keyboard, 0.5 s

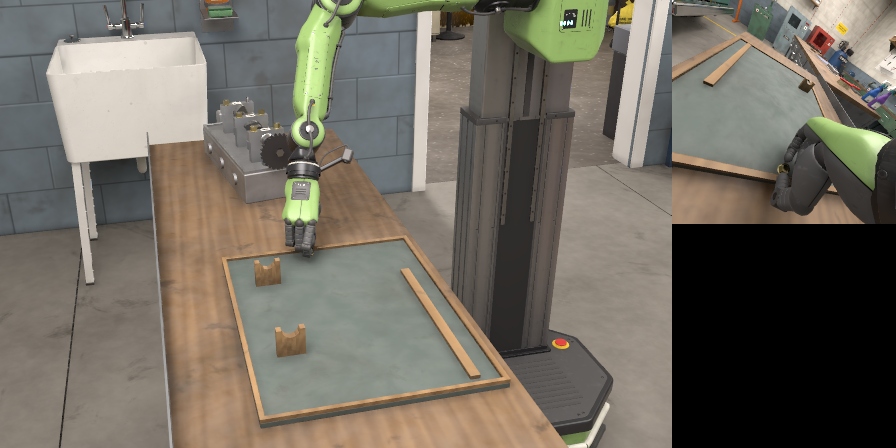R -60 691 1330, 0 100 0, -11 0 -99, 9, tips 17 30 106, 18 64 108, 6 44 74, -10 40 66. Base. Camera 1562, -1 43 90, 100 1 0

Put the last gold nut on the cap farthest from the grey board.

> f1 x6 thumb 0 2 0
